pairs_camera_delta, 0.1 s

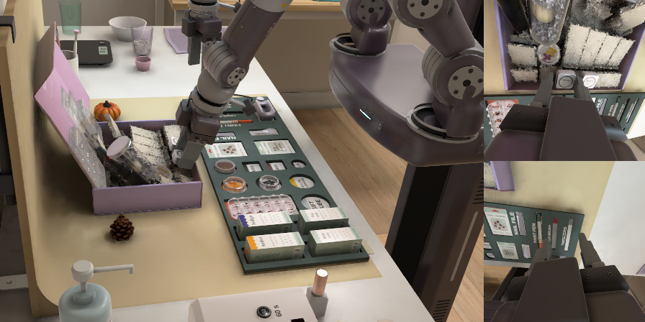R -98 -229 1395, -8 85 52, -53 -48 70, 55. L -112 -15 1170, -38 70 61, -16 -70 70, 43. Base. Camera 674, 9 -85 -52

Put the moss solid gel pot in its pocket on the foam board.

R: position x=+0 y=+0 z=+0 | L: position x=+0 y=-5 z=+3 rotation rx=-4.8 ry=+0.4 rz=-4.4 grip=-2 | base forward=+0 left=+0 turn_left=+0.0
